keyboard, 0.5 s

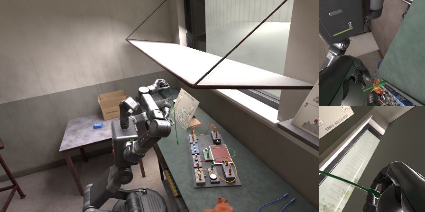R 13 474 1324, 99 0 15, -15 0 99, 1, tips 19 35 106, 19 56 108, 7 46 62, -10 44 56, -22 42 51. L -15 882 1434, 56 51 -66, 78 -6 62, 14, tips 17 -27 106, 17 -67 108, 6 -43 74, -10 -40 67, -21 -39 60. Base. Camera 1025, -6 42 90, 99 13 0

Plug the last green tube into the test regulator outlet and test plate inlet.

R> r1 s1 x1 L> d24 f6 s61 k3 e9 j1
